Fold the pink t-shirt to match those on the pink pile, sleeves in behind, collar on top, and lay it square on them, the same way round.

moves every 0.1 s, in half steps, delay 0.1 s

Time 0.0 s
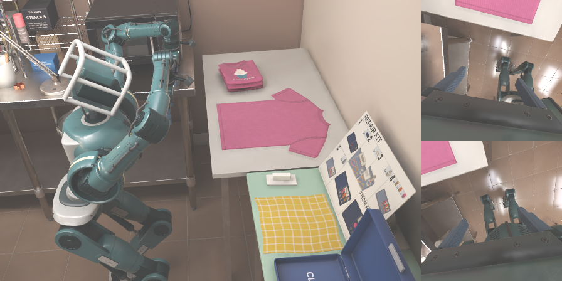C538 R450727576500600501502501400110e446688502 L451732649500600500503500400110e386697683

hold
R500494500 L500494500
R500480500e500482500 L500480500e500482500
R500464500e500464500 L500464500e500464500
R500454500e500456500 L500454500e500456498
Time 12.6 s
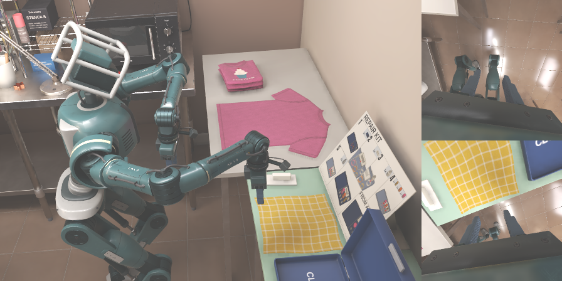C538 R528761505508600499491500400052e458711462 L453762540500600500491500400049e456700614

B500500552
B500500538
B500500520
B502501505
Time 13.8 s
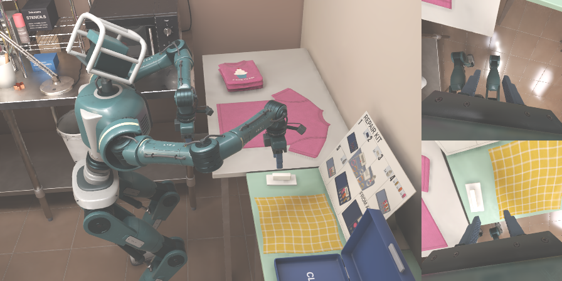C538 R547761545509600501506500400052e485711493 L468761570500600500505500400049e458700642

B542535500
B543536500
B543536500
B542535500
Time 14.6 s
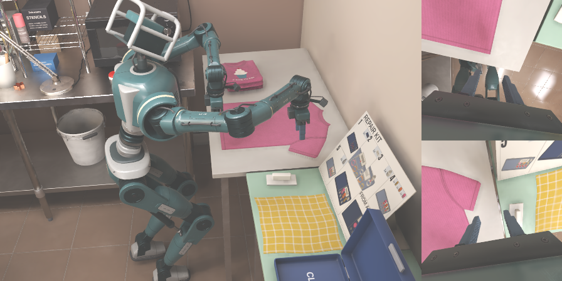C538 R574761585508600500506500400052e511711533 L494762609500600500505500400049e484700682

B525521499
B519516500
B513511500
B506505500
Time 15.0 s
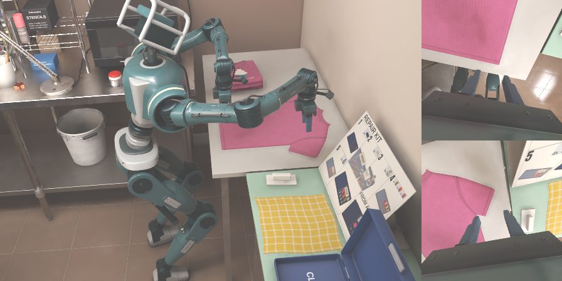C538 R581761596508600500506500400052e519711545 L502762620500600500505500400049e493700694

hold
hold
hold
hold
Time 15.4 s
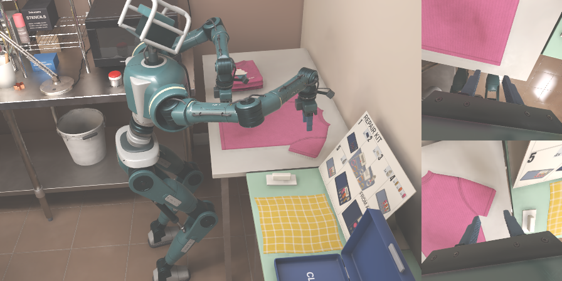C538 R581761596508600501506500400052e520711547 L502762621500600500505500400049e494700696

R502508500500500500497 L500506500
R502514500 L498514498
R504522501500500502500 L498522498
R504526503 L501526496500500500497
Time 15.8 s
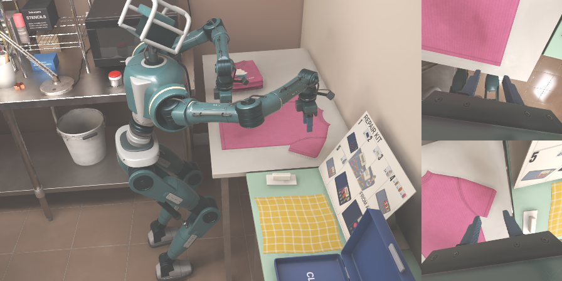C538 R582764596508600501506500400049e521711547 L502764621500600500505500400049e494701695

R505532503500500502500 L501532496
R508538502500500502496 L499538496500500500497
R510546502499500504500 L499544494
R507550504501500504497 L499550494500498500497
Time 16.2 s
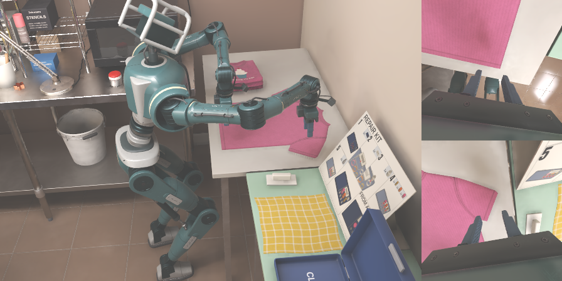C538 R583771597506600500506500400045e522714548 L502771620500600500505500400044e495705694

R509554506501500504500 L499554494
R509556504 L498556491
R509556504500500502500e511518518 L499554494e505520485
R509552504499500504496 L499552494500500500496
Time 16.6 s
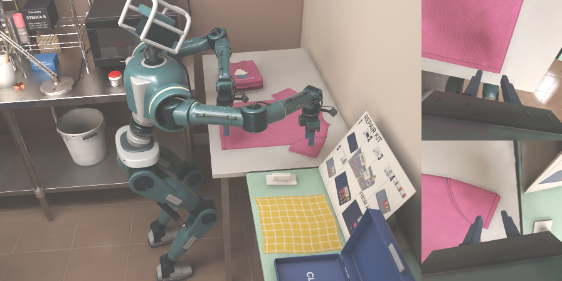C538 R586784598503600500506500400042e525720551 L502784618500600500505500400041e497711692

R507546504 L499546494
R507542504500500502500 L499540494
R506534501500500502500 L499532496
R506526501 L498526498
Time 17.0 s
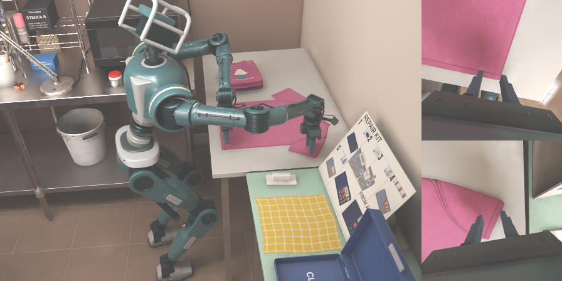C538 R587793599501600500505500400038e527724555 L501793617500600500505500400037e498715689

R504520503500500502500 L500522498
R504516501 L500516498
R502510500 L500508498
hold
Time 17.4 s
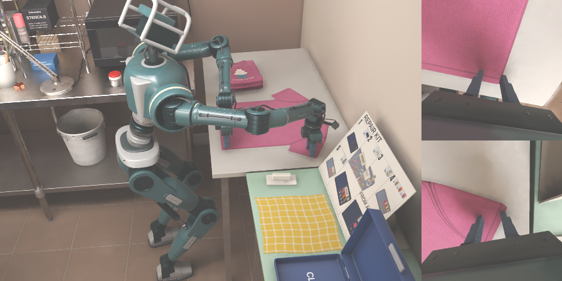C538 R588798599500600500505500400038e528727558 L501798616500600500505500400037e499718688

R500500500500500500497
hold
hold
hold
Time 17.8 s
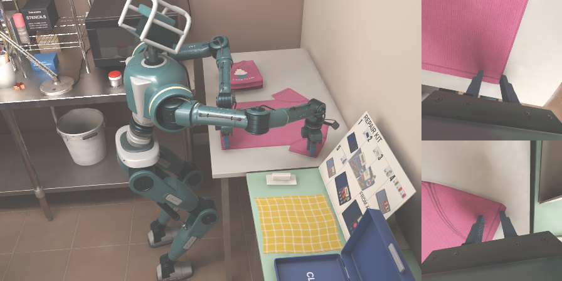C538 R588798599500600500505500400035e528727558 L501798616500600500505500400037e499718687

hold
R500502500 L500504500
R500504500 L500506500
R500508502 L500508502
R500512502 L500510502
R498516502 L500510500
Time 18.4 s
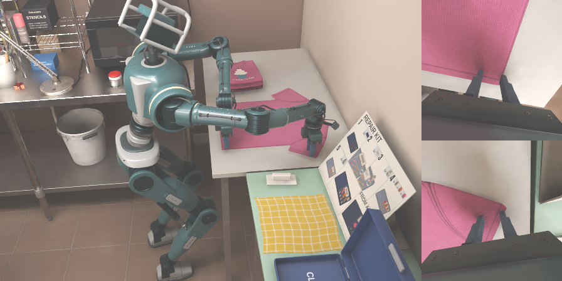C538 R588798599500600500505500400035e528728558 L501799616500600500505500400037e499719687

R498520502 L500510500500500500497
R498522502 L502510500
R498524502 L502510500
hold
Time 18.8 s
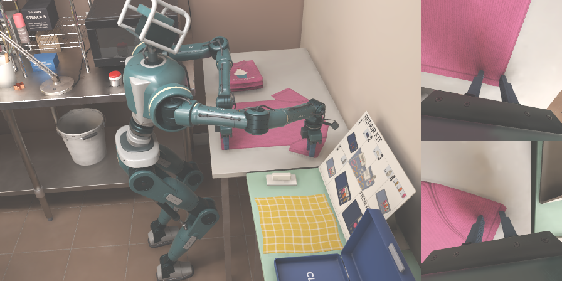C538 R588798599501600500505500400034e528728558 L501800617501600500505500400035e499720687

L502510500
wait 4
R498520500
R498516500 L502508500
R498512502 L502506500
R498508502
hold
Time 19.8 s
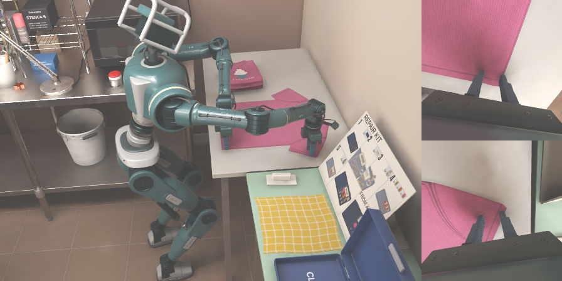C538 R588798599500600500505500400035e528728558 L501800617500600500505500400035e499720687

R498506500
hold
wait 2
R500508502500500500496 L502506502500500500496
R500508502500500500490 L501506504500500500490
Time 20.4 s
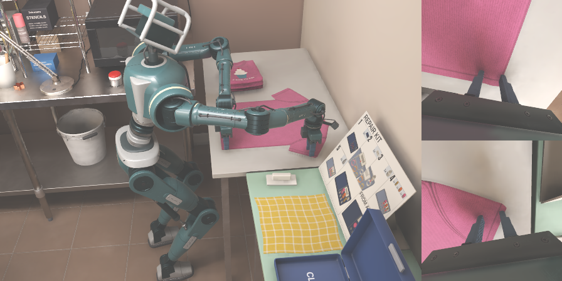C538 R588798599500600500505500400035e528728558 L501800617500600500505500400033e499720687

R499506504
R500508502500500502497 L501506504500500502497
R499508504
R499506504500500500495 L499506504500500500495
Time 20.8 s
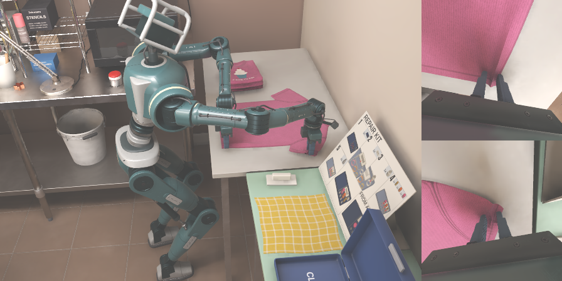C538 R588798600500600500505500400022e528728558 L501800617500600500505500400022e499720688

L499506506
R500508502500500502496 L501506506500500500496
R499508504 L501506506
R499506504500500500496 L501506504500500500496
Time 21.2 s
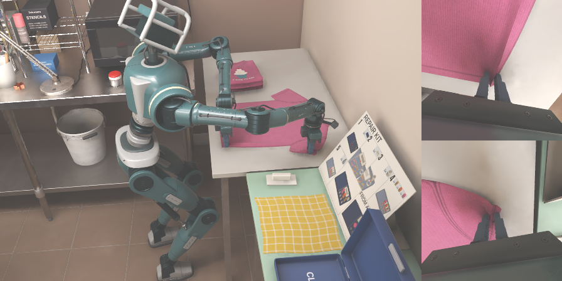C538 R588798601500600500505500400013e528728559 L501800618500600500505500400013e499719689

R499508504 L501506506
R499508504500500500497 L499506506500500500497
hold
R497508504 L501506504
